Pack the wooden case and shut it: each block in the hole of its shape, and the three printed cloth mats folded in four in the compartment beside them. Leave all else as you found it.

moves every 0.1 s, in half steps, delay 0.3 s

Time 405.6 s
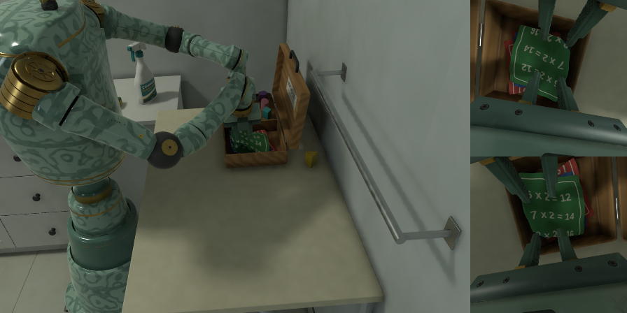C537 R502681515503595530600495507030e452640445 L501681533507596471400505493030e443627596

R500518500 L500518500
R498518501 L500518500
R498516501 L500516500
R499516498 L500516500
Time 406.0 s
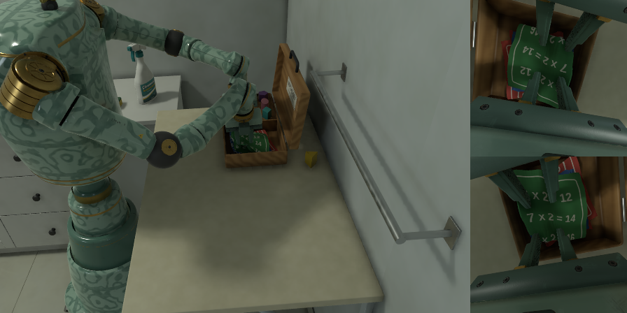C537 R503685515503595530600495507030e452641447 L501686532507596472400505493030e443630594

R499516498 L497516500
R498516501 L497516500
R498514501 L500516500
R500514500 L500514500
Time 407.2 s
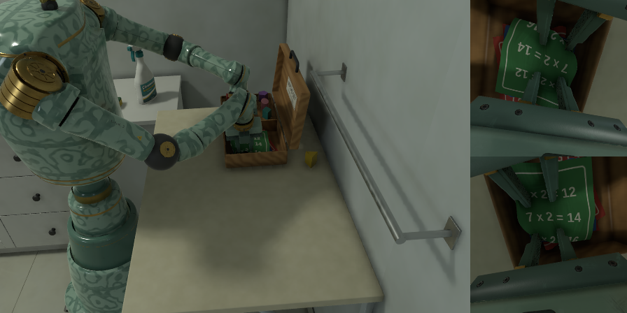C537 R503692515503595530600495507030e450643447 L501693532507596472400505493030e441633592

R499464491 L499466506
R500464493 L499464506
R500464493 L497464510
R500466490501500502503 L492464510
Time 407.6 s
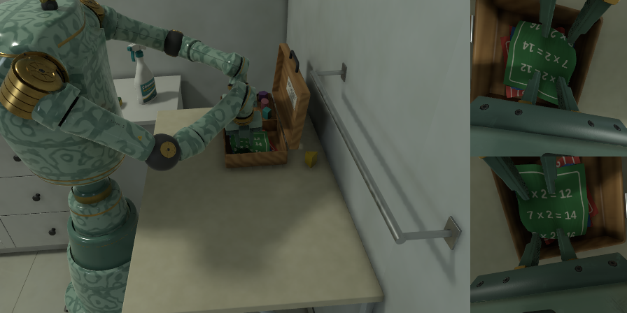C537 R503685514503595530600495507030e451642445 L501686534507596472400505493030e442630595

R501464484503502500500 L485464513500496500500
R504464478504504502500 L475464517503494500500
R505464472507504503500 L463464521504492499500
R507464465510506503504 L457462525506488498500
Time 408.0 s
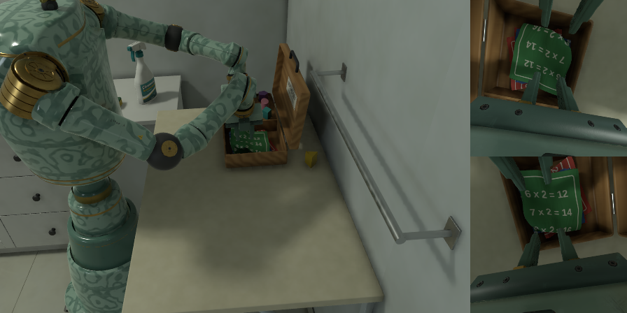C537 R503678512503595530600495507033e453640443 L500678536508596472400506493030e442627598

R508464463511506505500 L451462527507486500500
R507464461509506506500 L449464528507486500500
R507466465508506504500 L451466527506488501500
R508472470507506503503e498498477 L458472524506490501500
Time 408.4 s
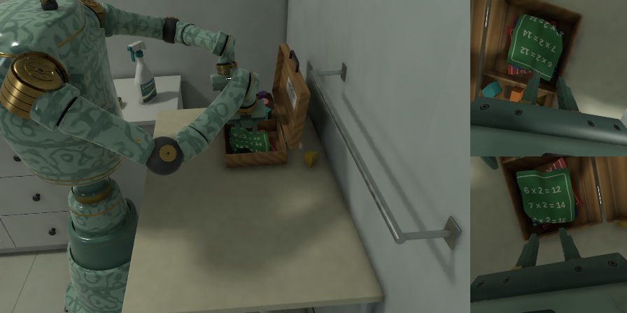C537 R505670505502593536600497502037e454639436 L492670541511596476401507485030e439622606

R506478477506506501500 L468478517504492499500
R501486484504504502500 L479486512503494500500
R501492492 L489492505
hold
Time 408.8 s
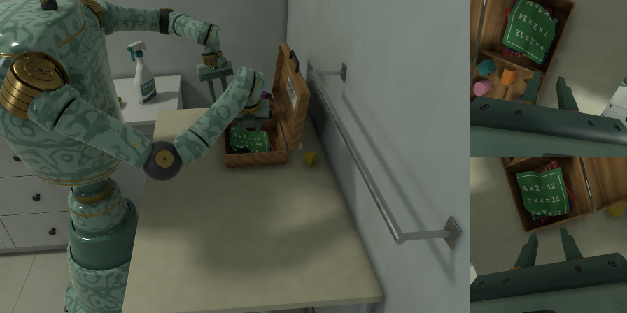C537 R506663498502591541600499497040e454637430 L483663546514597481403509476030e434617614

hold
R498500501
hold
R499500498
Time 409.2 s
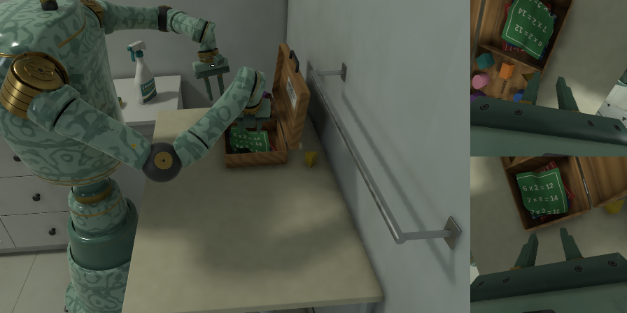C537 R507662496502591542600500496040e454637428 L481662547514597482404509474030e432615616

B500500502
R499498496 B500499503
R498498494500502500500 B500499505
R498498490 B500499506
R499500488500504500500 B500499507
R499500488 B500499508
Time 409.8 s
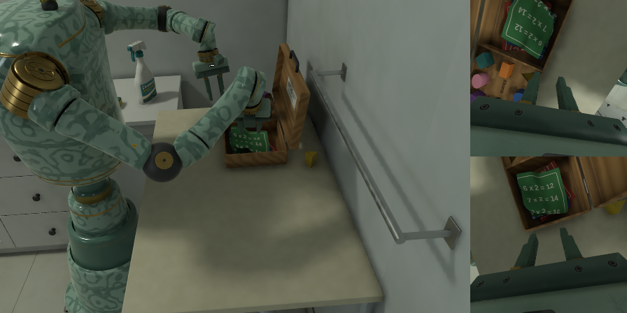C537 R507662496501591542600500497040e455637428 L480662548514597482404509474030e432615616

R500500486500504500500 B500498509
R497500482500504500500 B500498511
R498500480500504500500 B499498512
R499498481500506500500 B499498513
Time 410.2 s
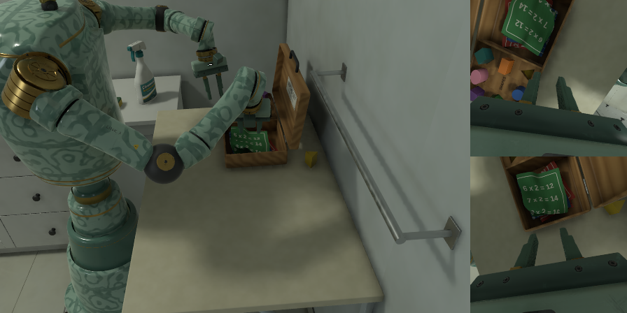C537 R507662496501591542600500496040e455637427 L479662550514597482404509472030e430615617

R498498480500506500500 B500498514
R498498477500506500500 B500497516
R500500476500506500500 B500497517
R497500475500506500500 B500497517
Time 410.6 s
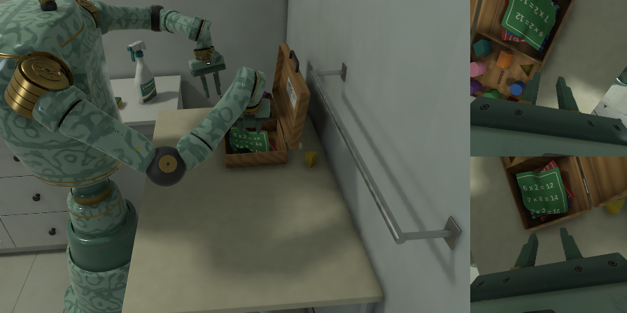C537 R507662496502591542600500496040e457638425 L477662553515597483406509468030e425615618

R498500472500508500500 B500497518
R498498472500508500500 B499497519
R498498470500508500500 B499497520
R497498468500508500500 B500496521
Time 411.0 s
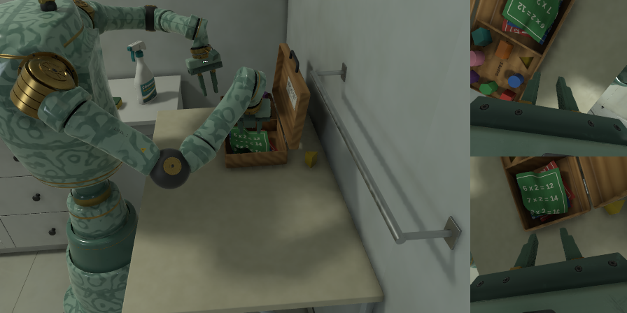C537 R507662496502591542600500496040e459638424 L474662557516597484407509463030e419615619

R497500468500508500500e487506475 B500496522
R499500467501508502500e487506478 B499496522
R499500467500508500500 B499497523
R496498466500508500500 B500497523
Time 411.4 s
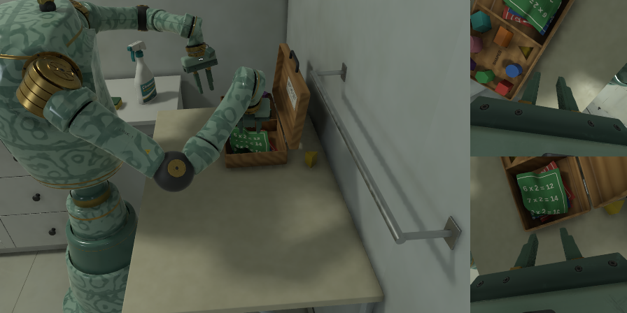C537 R507662496502591542600500496040e462638421 L470662561517597485410509458030e412615620

R497500465500510500500 B500496523
R499502464500510500500 B500495524
R498498462500508500500 B499496524
R496498463498508501500 B499496524
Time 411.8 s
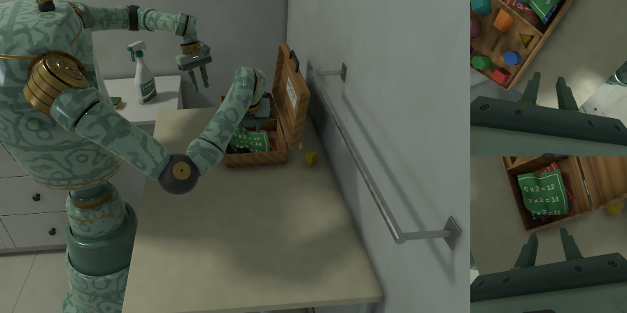C537 R506662497502590543600500497040e465639420 L465662566518597486413509451030e403615621

R496498466498510501500 B500496524
R497500465500510500500 B500496525
R501502463500510500500 B500496525
R498498462500510500500 B499496524
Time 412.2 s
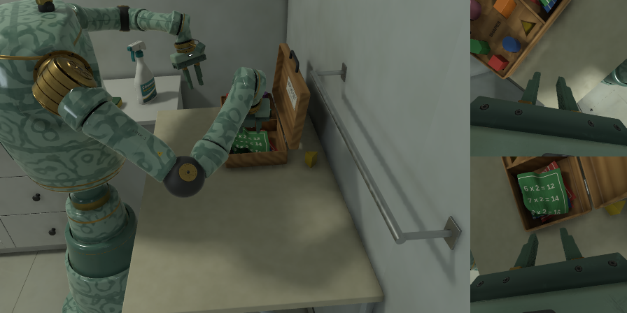C537 R506662497501591542600500497040e468639417 L460662571519597487417509445030e394615621

R496498463500508500500e485500469 B499496524
R497498465500508500500e487502470 B500496524
R499500467500510500500 B500496524
R500500466500510500500 B499496523
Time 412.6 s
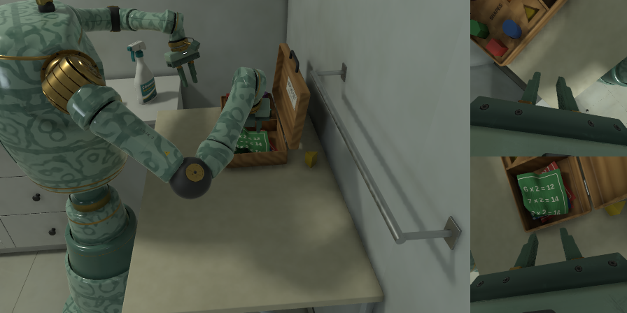C537 R507662497501591542600500497040e472638415 L455662576520597488421509439030e384615620

R497498465500508500500 B499496523
R496498466500508500500 B500496522
R498500470500508500500 B500496521
R501502470498508501500 B500497521
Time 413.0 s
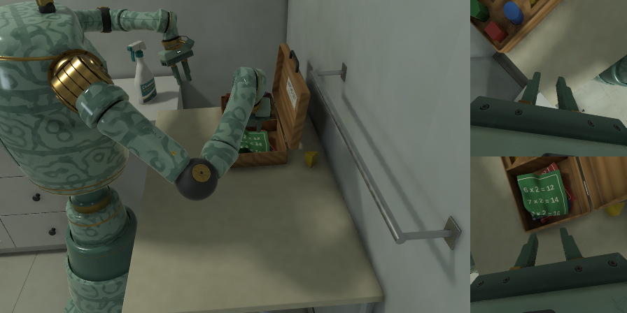C537 R507662497502590543600500497040e475637413 L449662580520597490426509433030e375615619

R498500470498508501500 B500497520
R497498471500506500500 B499497519
R498500472500506500500 B499497518
R499500474500506500500 B500497517
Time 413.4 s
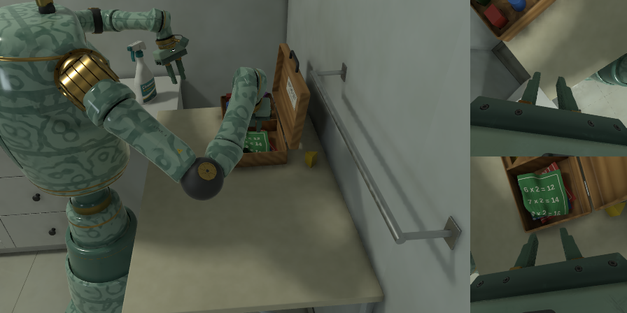C537 R507662498501591542600500497040e479635411 L443662583521597491431509429030e368615617

R498498477500506500500 B500497516
R499498478500506500500 B500497516
R498500480500506500500e489496481 B500497515
R501500480500506500500e490498482 B499498513
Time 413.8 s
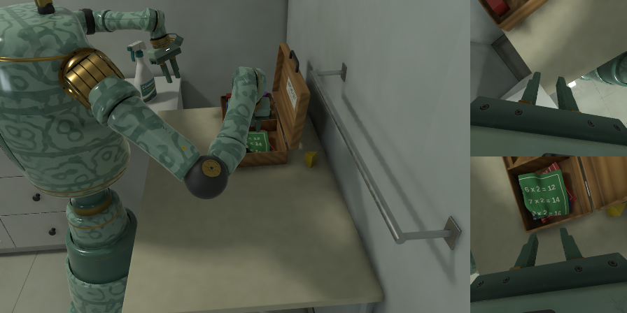C537 R506662498501591542600500498040e481633409 L438662585521597493435509425030e361615615

R499500481500504500500 B499498512
R498498484500504500500 B500498511
R500498486500504500500 B500498509
R499500488 B500499508
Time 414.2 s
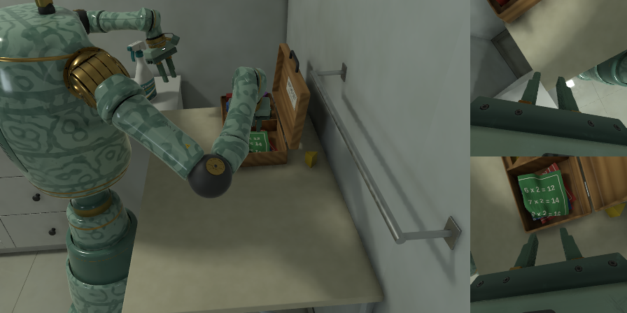C537 R507662498501591542600500498040e483631408 L435662587522597493438509422030e356615613

R498500490500502500500 B500499507
R499498491 B500499506
R500500493500502500500 B500499504
B500500503
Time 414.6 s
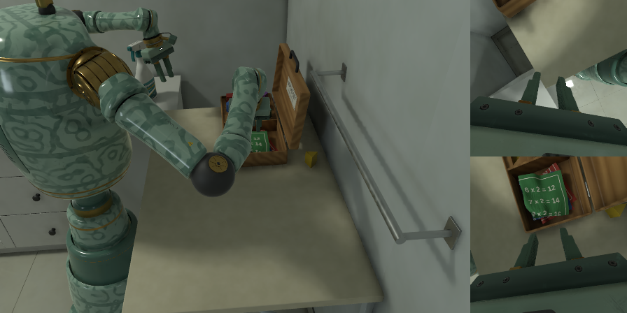C537 R507662498501591542600500498040e485630407 L432662588522597494440509420030e352615612

hold
R499498498
hold
hold
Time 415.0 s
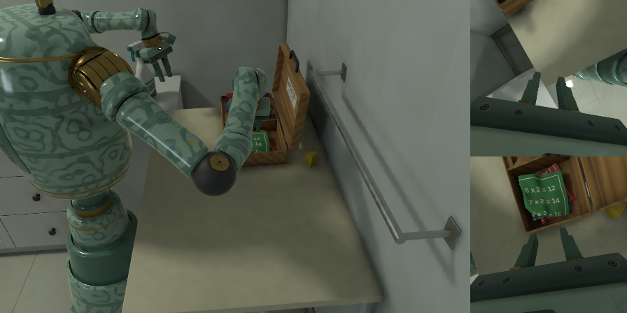C537 R507662498501590543600500498040e486629407 L431662588522597494441509420030e351615612

hold
hold
R503502498503500500500
R511508495507500500500
R520514493512502499500
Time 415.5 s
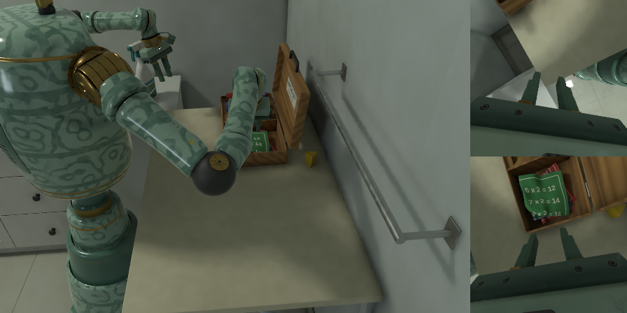C537 R507662498501590543600500498040e485629407 L431662588522597494441509420030e350615612

R528518490514502500503
R535524487519502499500
R540528484522502497500
R543530482522504497500
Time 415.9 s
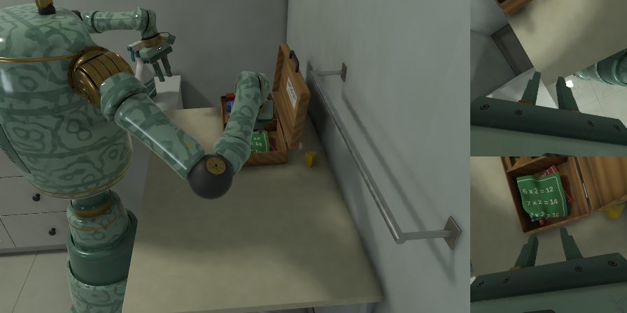C537 R509664497501588547600500498040e483630405 L431662588522597494441509420030e350615612

R543530482523504498500e460546502
R543530482523504498500e461548510
R543528485522504497503
R541526488520502498500
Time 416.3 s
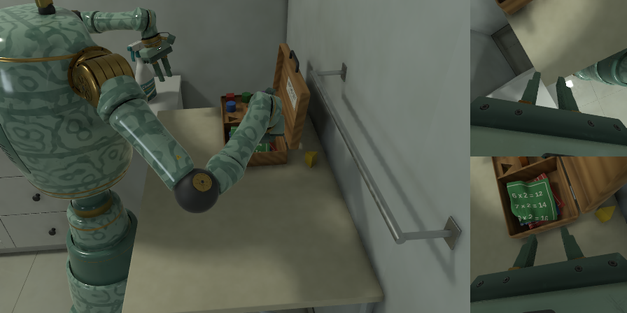C537 R518670494503580560600500496043e475637402 L431662588522597494441509420030e350615612

R540524491516502498500
R542516497512502499500
R539514504507502500500
R539512510504502499500
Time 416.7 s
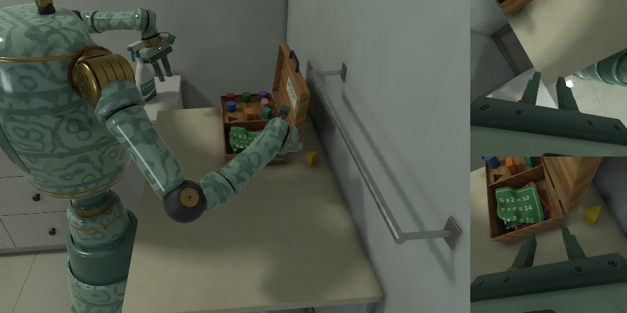C537 R527676491504568573600500494046e469646405 L431662588522597494441509420030e350615612

R539508510
R537508511502502499500
R538508512
R540508511502502499500
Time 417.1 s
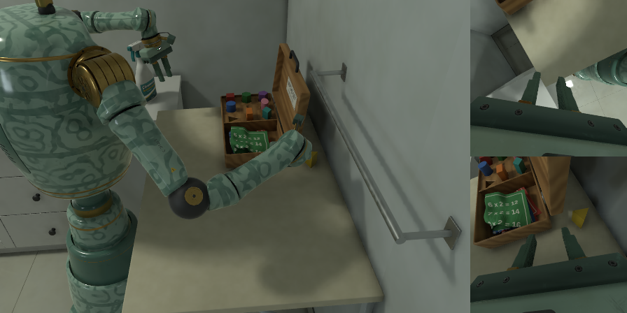C537 R536680491505563577600500493046e471648411 L431662588522597494441509420030e350615612

R540508511502502499500
R537508511502502499500
R537508511502502499500
R534508510502502499500
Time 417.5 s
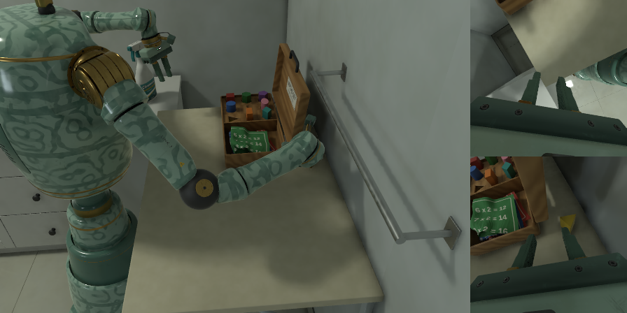C537 R544682494506562578600500492046e476648418 L431662588522597494441509420030e350615612

R530506508
R521504505
R512502504
hold
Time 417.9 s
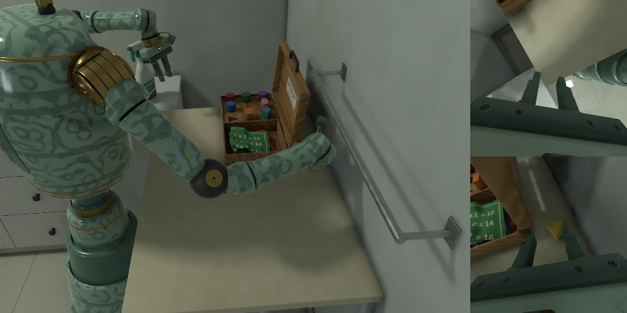C537 R552684497507561579600500492046e481647426 L431662588522597494441509420030e350615612

R502498499502500499500
hold
hold
R498504504
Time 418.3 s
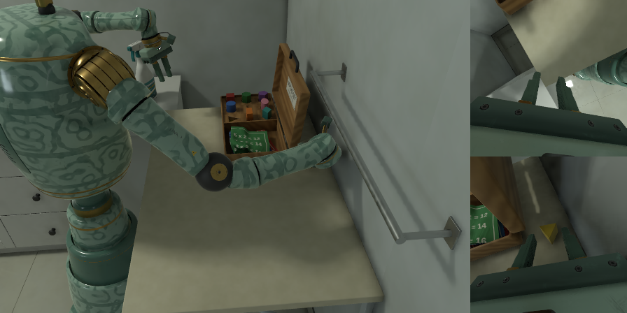C537 R556685498507561579600500492046e484646430 L431662588522597494441509420030e350615612

R499506508
R500510514500502500500
R500512517
R498514518
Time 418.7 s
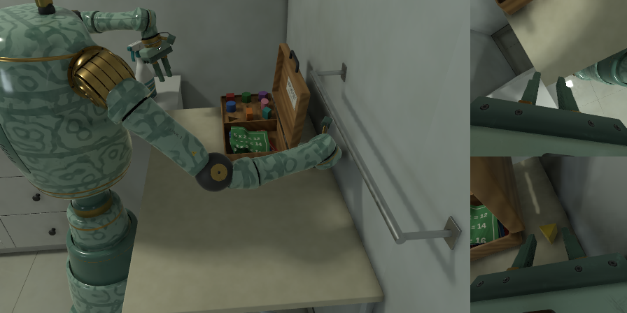C537 R556685498507560580600500492046e484647430 L431662588522597494441509420030e350615612

R500512517
R502510516
R500510514
R499510513
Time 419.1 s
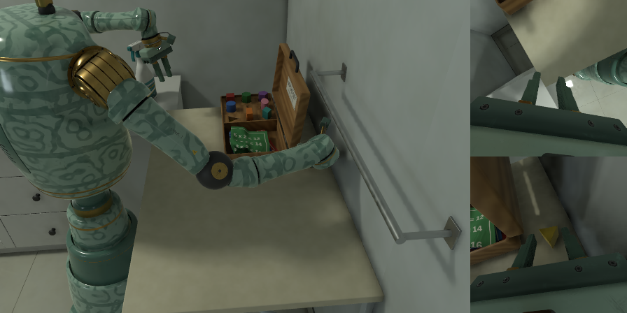C537 R556688502508560580600500491046e484647433 L431662588522597494441509420030e350615612

R501508512
R502508513
R502510513
R501510512
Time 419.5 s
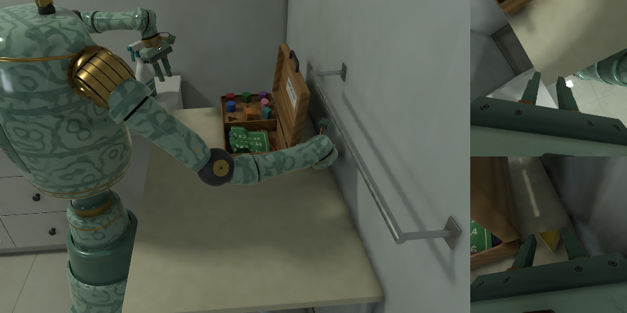C537 R556690505507560580600500491046e484648436 L431662588522597494441509420030e350615612

R501508512
R500506510
R500504507
R500502503
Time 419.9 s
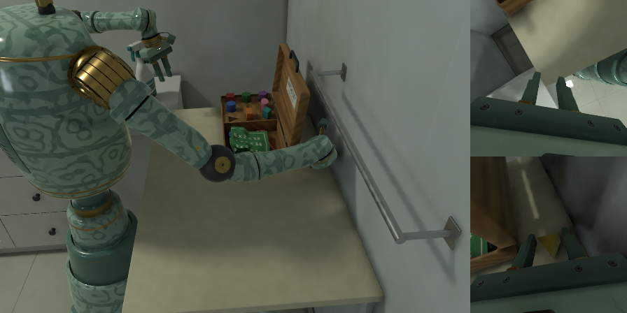C537 R556692508507560580600500491046e485648440 L431662588522597494441509420030e350615612

hold
hold
R500498500
hold
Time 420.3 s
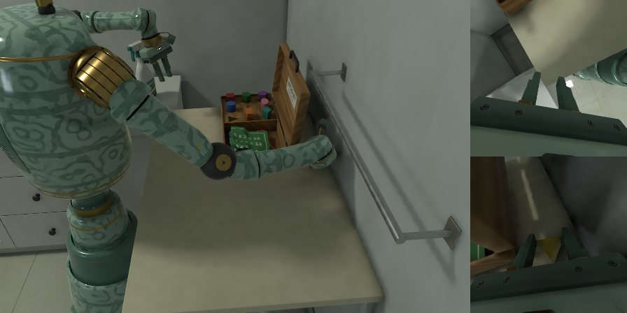C537 R556694510507560580600500491046e485647442 L431662588522597494441509420030e350615612

hold
R500498500500500500494
hold
R499500498500500500494
R499500498
R499500498500500500494
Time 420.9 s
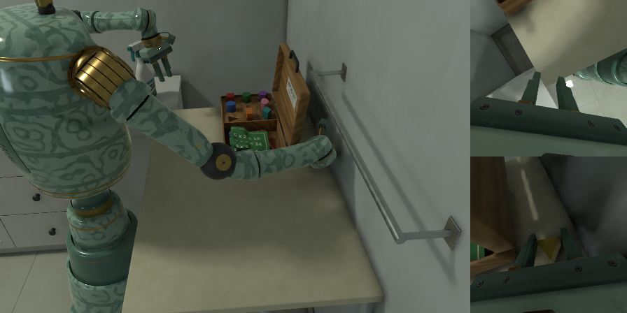C537 R556693510508560580600500491040e485647442 L431662588522597494441509420030e350615612

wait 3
R499498498
R499496496
R499492491
R498490487
R497488482
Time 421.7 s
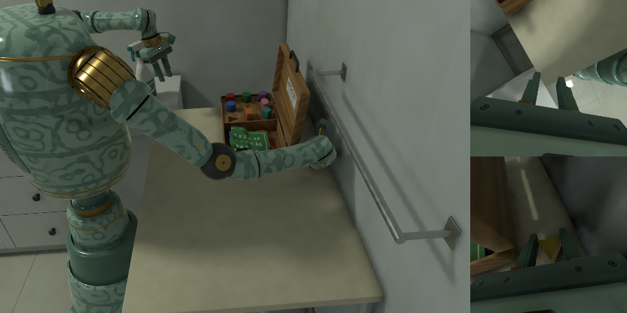C537 R556694510507560580600500491038e485648441 L431662588522597494441509420030e350615612

R495486479
R495484472
R494484467
R492482464
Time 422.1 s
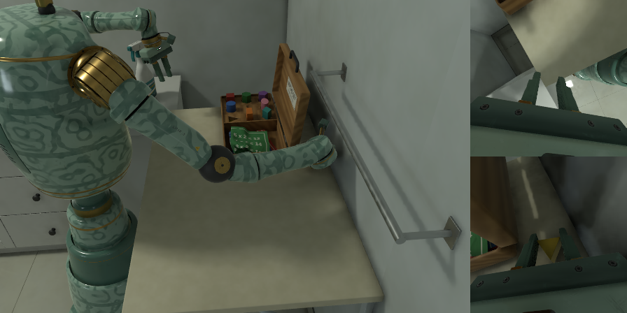C537 R556692507508560580600500491038e484648439 L431662588522597494441509420030e350615612

R489484464
R484482467
R474480474500502500500
R461476483
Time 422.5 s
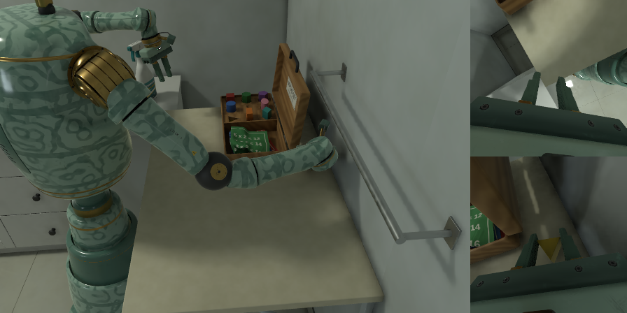C537 R555688500508560579600500491038e483648432 L431662588522597494441509420030e350615612

R453472492501502502500
R446470499501504502500
R440470505501504502500e460510457
R439470507502504499500
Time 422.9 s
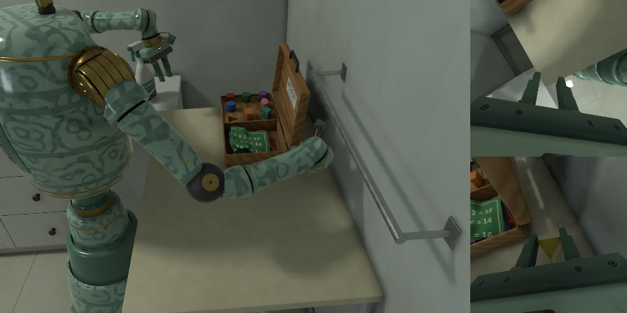C537 R550684494509561579599499489038e478649422 L431662588522597494441509420030e350615612

R441470510500504500500
R441472517500504500500
R445478526501506502500
R448484541501506502500
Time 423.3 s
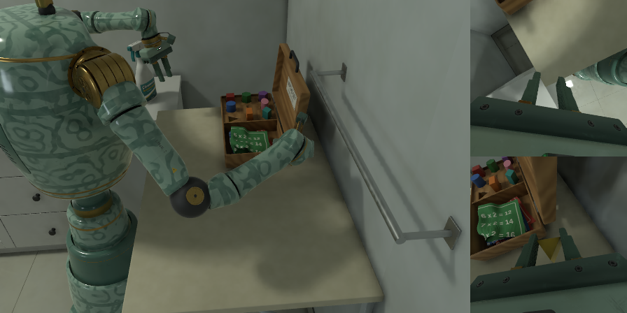C537 R537678494512560579599500485038e470650412 L431662588522597494441509420030e350615612

R452486551500506500500e486520515
R455488558502506499500
R456490563502506499500
R456492563500508500500
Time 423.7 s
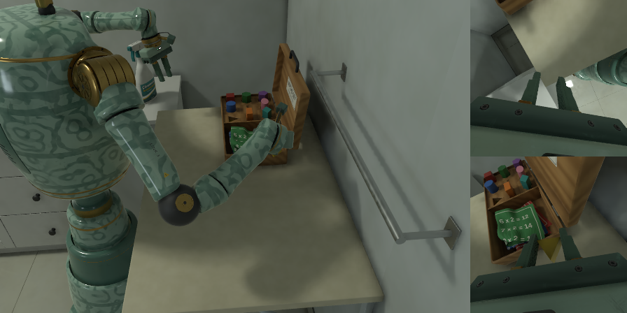C537 R525673500515561578598500481038e465651407 L431662588522597494441509420030e350615612

R455490561500508500500e489528544
R455490561501506502500e487530551
R455492561501506502500e485530555
R456492563500508500500
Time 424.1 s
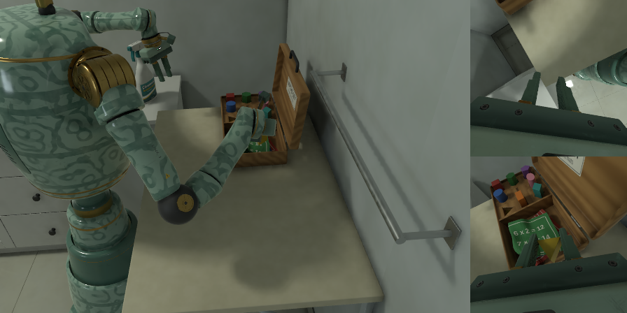C537 R515671513520560577597500475038e463656414 L431662588522597494441509420030e351615612

R458492562500508500500
R462494561500506500500
R466496563500506500500
R474500564500506500500
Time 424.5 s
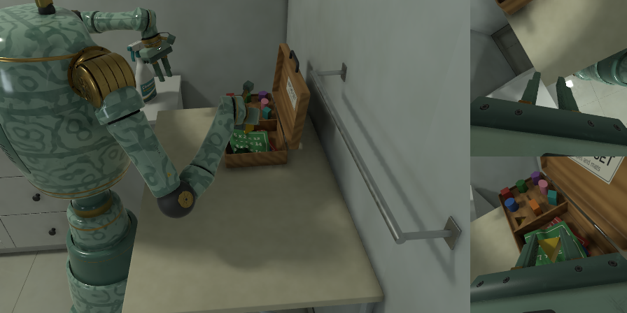C537 R506669527524560576595500470038e460663426 L431662588522597494441509420030e351615612

R480502565500506500500
R484504565500506500500
R486506564502506499500e478508567
R488508562502504499500
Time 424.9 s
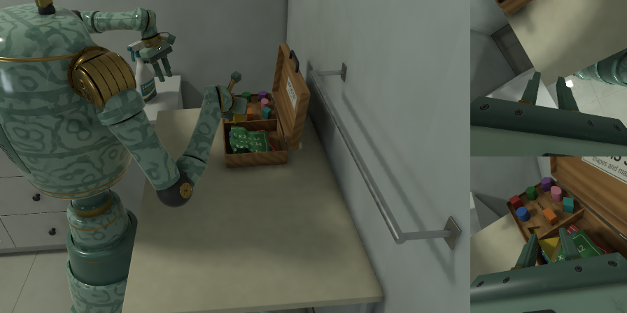C537 R498668541528560575594500465038e456667441 L431662588522597494441509420030e351615612

R489510557500504500500
R492516547500504500500
R492522537
R496526525
